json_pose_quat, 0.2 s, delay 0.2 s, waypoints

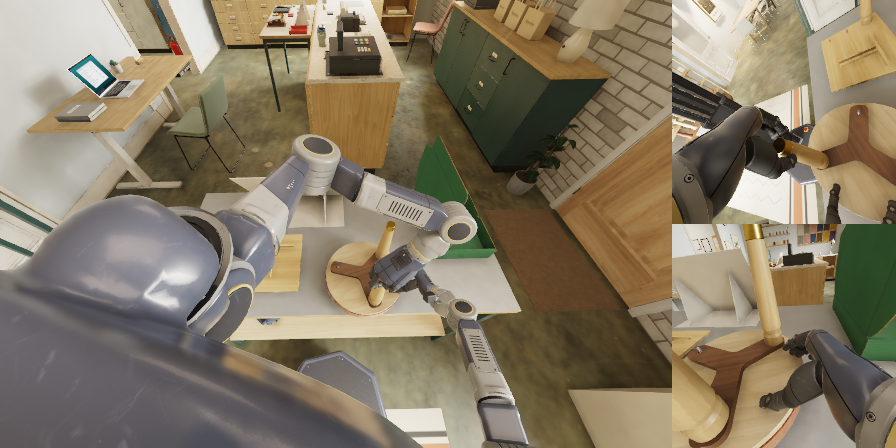R 480 30 77, -16 69 -70, 91 38 16, 84, tips 22 -1 125, 21 98 126, 4 98 125, -9 99 121, -28 99 105. L 375 55 256, 0 0 -100, 84 -55 0, 20, tips 17 -29 124, 24 -63 125, 6 -63 125, -10 -43 56, -22 -42 51. Base. Head 32 54. Camera 118 38 827, 49 31 -82, 53 -85 -1
{"right": {"position": [0.480, 0.030, 0.077], "rotation": [0.274, -0.486, -0.784, -0.273], "gripper": 0.084, "thumb": [0.022, -0.001, 0.125], "index": [0.021, 0.098, 0.126], "middle": [0.004, 0.098, 0.125], "ring": [-0.009, 0.099, 0.121], "little": [-0.028, 0.099, 0.105]}, "left": {"position": [0.375, 0.055, 0.256], "rotation": [0.000, 0.880, 0.475, -0.001], "gripper": 0.020, "thumb": [0.017, -0.029, 0.124], "index": [0.024, -0.063, 0.125], "middle": [0.006, -0.063, 0.125], "ring": [-0.010, -0.043, 0.056], "little": [-0.022, -0.042, 0.051]}, "base": [0.000, 0.000, 0.000], "head": [0.557, 0.941]}

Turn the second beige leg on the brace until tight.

{"right": {"position": [0.477, 0.031, 0.069], "rotation": [0.277, -0.489, -0.783, -0.268], "gripper": 0.086, "thumb": [0.015, -0.004, 0.125], "index": [0.021, 0.097, 0.126], "ring": [-0.012, 0.098, 0.122]}, "left": {"position": [0.374, 0.053, 0.256], "rotation": [0.003, 0.745, 0.668, -0.001], "gripper": 0.027, "thumb": [0.017, -0.024, 0.124], "index": [0.024, -0.068, 0.125], "middle": [0.006, -0.068, 0.125], "ring": [-0.011, -0.043, 0.056], "little": [-0.021, -0.041, 0.052]}, "head": [0.556, 0.941]}
